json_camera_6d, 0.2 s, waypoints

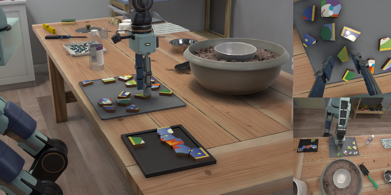R -10 -37 1362, 3 93 36, -36 -33 87, 51. Base. Camera 510, -3 -93 -37
{"arm": {"position": [-0.010, -0.037, 1.362], "rotation": [-0.932, 0.159, -0.326, -0.361, -0.328, 0.873], "gripper": 0.051}, "base": [0.000, 0.000, 0.000]}

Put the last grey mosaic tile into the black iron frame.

{"arm": {"position": [-0.009, -0.030, 1.365], "rotation": [-0.934, 0.161, -0.320, -0.357, -0.332, 0.873], "gripper": 0.051}, "base": [0.000, 0.000, 0.000]}
